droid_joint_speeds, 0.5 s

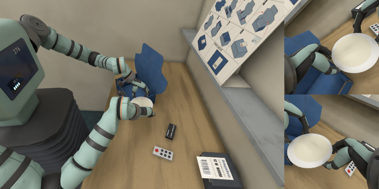R joints 35 22 -29 105 51 -89 80, 515 -53 922, -1 41 -91, 100 1 -1, 39, tips 13 13 104, 18 65 105, 3 66 105. L joints 45 29 -41 104 54 -99 91, 516 65 923, 0 -18 -98, -100 0 0, 39, tips 13 -14 104, 18 -65 105, 3 -65 105. Torso joints 287. Base. Camera 441 -422 1405, 12 72 -68, 99 -14 3

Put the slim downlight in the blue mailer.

[0.00, 0.00, 0.00, 0.00, 0.00, 0.00, 0.00, 0.53, 0.000, 0.000, 0.002, -0.001, -0.001, 0.002, 0.000, 0.000, 0.000, 0.00, 0.00, 0.00, 0.00, 0.00, 0.00, 0.00, 0.53, 0.000, 0.000, 0.000, 0.001, -0.002, -0.001, 0.000, 0.000, 0.000, 0.000, 0.001, 0.002, 0.027]
